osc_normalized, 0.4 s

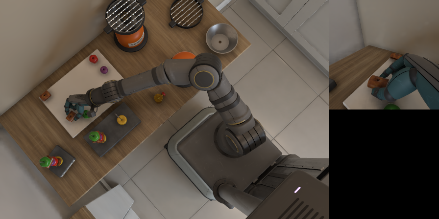R 516 398 45, -18 70 -69, 97 25 0, 12, tips 13 20 104, 13 54 106, 6 37 55. Base. Camera 182 243 1084, 12 -11 -99, -66 -75 0

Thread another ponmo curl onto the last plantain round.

[-0.129, -0.253, 0.441, -0.001, -0.002, -0.019, 1.00, 0.000, 0.000, 0.000, 0.000, 0.000, 0.000, 0.000, 0.006, -0.003, 0.000, 0.000, 0.000]
